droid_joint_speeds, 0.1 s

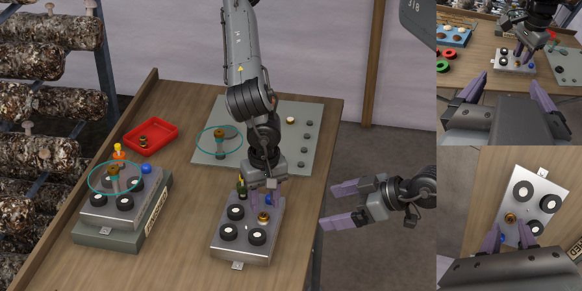R joints 69 28 -112 98 -60 -22 -110, 372 -130 85, 0 0 -100, 100 -4 0, 38. L joints 23 41 -109 119 52 -30 22, 278 12 162, 66 -56 -50, -64 -77 0, 94. Torso joints 639. Base. Camera 798 893 1111, -24 -75 -61, -94 33 -5

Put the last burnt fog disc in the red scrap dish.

[-0.10, -0.08, -0.05, -0.19, 0.13, 0.00, -0.11, 0.59, 0.00, 0.01, 0.00, 0.00, 0.00, 0.00, 0.00, 0.00, 0.000, 0.000, 0.000, 0.00]
